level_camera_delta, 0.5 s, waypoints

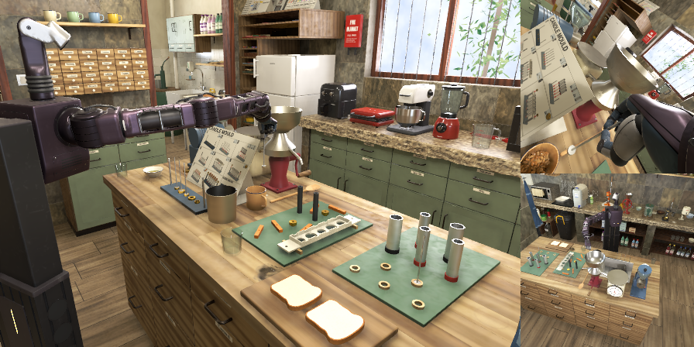R 16 348 1401, 3 100 9, 33 -9 94, 0, tips 15 31 90, 16 44 91, 6 37 56, -8 34 50, -18 34 45. Base. Camera 1537, 0 33 94, 100 1 0

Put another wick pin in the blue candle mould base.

R407434513499500500501t500503498i501498499m500500500r500500500l500500500 B500500500
